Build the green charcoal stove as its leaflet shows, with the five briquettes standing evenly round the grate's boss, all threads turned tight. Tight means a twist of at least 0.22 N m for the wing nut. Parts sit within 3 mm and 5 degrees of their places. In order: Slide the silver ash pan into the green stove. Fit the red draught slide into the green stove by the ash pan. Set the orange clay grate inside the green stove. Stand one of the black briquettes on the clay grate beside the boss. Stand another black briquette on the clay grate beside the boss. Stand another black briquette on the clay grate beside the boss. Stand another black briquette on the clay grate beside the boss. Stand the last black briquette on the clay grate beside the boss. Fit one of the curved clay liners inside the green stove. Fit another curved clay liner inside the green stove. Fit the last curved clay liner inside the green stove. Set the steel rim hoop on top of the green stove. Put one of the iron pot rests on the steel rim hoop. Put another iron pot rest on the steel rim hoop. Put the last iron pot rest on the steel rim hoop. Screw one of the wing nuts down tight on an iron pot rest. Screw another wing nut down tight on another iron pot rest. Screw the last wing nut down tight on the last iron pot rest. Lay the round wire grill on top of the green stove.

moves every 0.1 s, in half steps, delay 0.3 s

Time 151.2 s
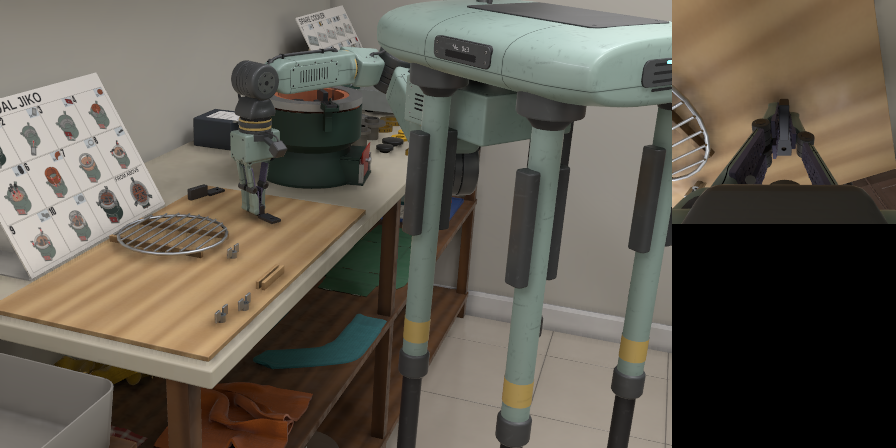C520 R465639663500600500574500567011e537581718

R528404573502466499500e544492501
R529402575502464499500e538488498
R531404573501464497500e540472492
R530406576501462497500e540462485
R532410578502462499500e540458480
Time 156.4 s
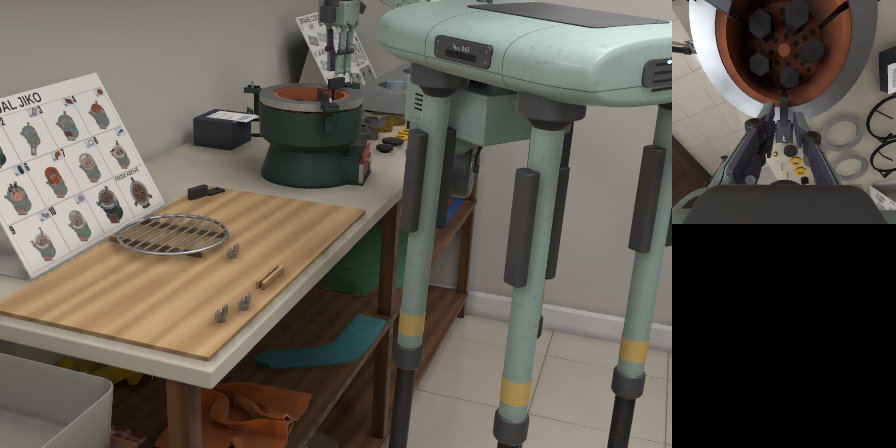C520 R504589761500600500426500567024e569569713

B545490473
B542491475
B531494481
B515497490
hold
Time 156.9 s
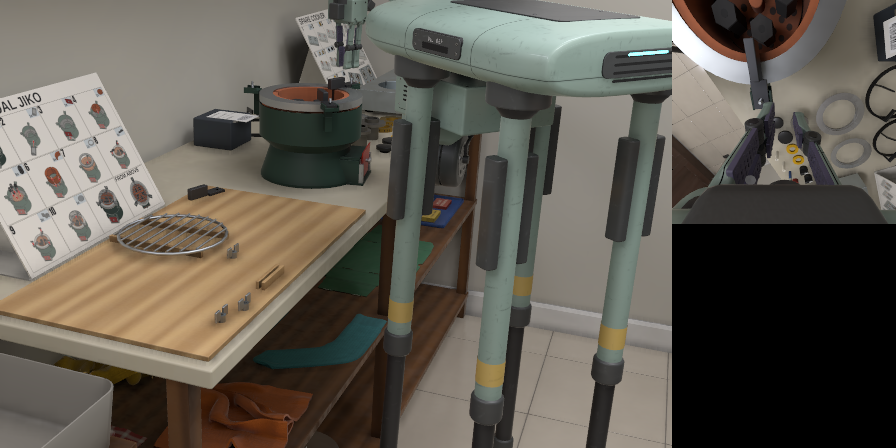C520 R511590785500600500431500573024e572569732

hold
hold
hold
hold
hold
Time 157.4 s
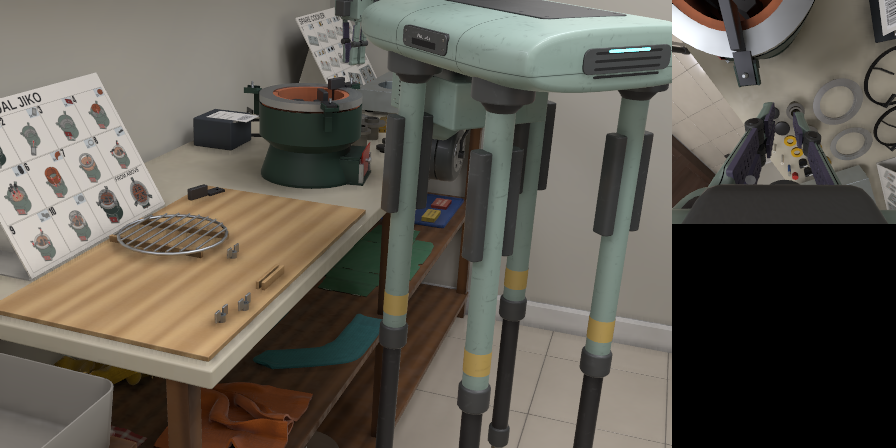C520 R513589789500600500433500574024e573569735

hold
hold
R488500486500512500512
R477498470500526500500
R462498451500540500500
R449498436500554500500e497478488
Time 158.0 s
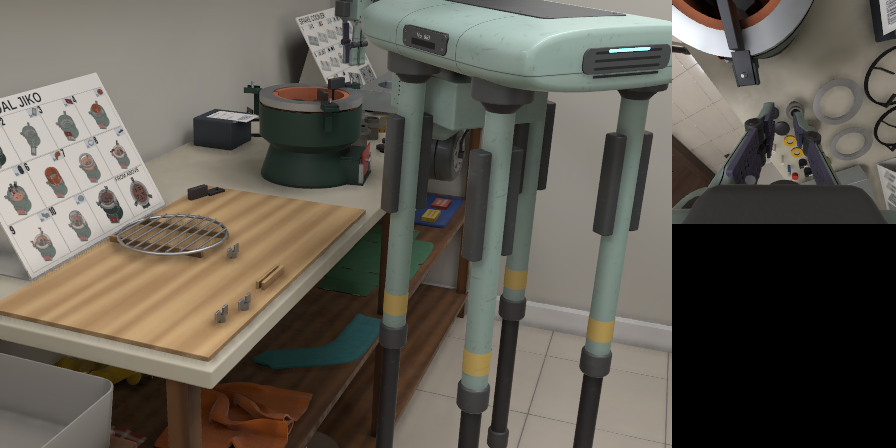C520 R513589789500600500434500575024e573569735

R437498422500566500500e490466482
R428496413500574500500e484468484
R426496410498576501500e474484498
R425498408498580501500e465500509
R425502408498580501500e461502510
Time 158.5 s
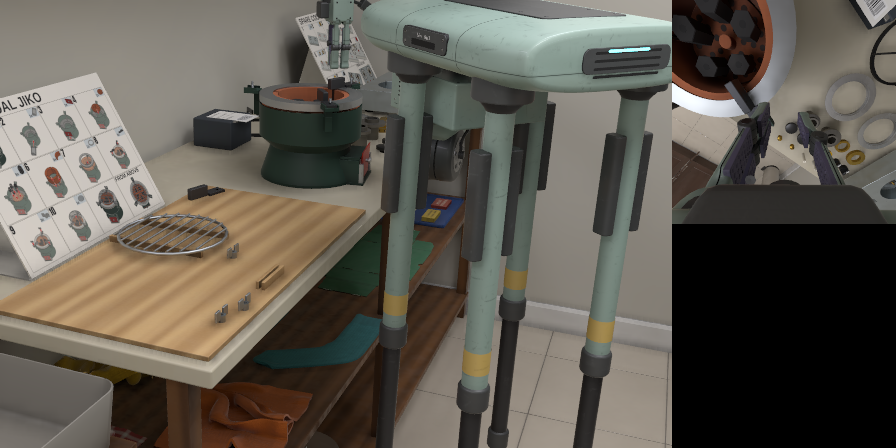C520 R499589772500600501477499597036e572562732

R426504410498578501500e455500509
R424508407498578501500e447504512
R427512407498578501500e440510515
R425512408500580500500e431512513
R426512410500578500500e431502501
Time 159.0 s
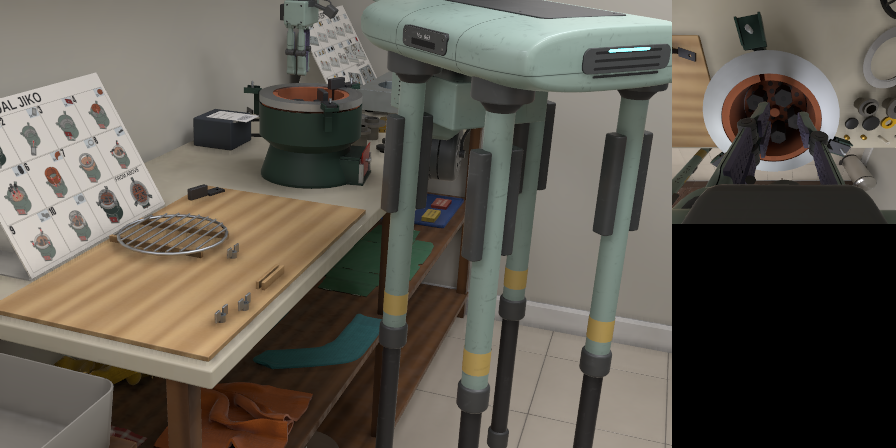C520 R479589747500600500549499587036e560562734

R425514408498580501500e427500497
R429516410498578501500e423508497
R431528414499574503500e419522502
R434546422501570502500e426524502
R441570429498564501500e431536506
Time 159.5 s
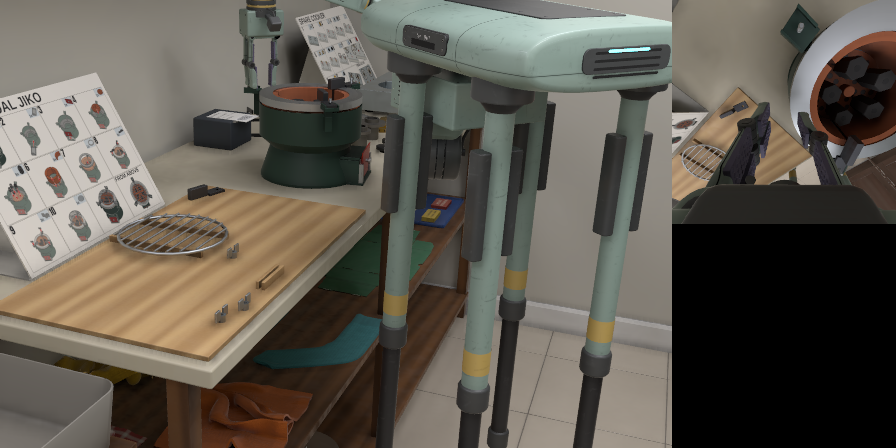C520 R459593722501600500595499531036e540563735

R450586437498554501500e445534504
R453592442498550501500
R454590444499550503500
R457586447501546502500e451530495
R462576456499540503500e450542498
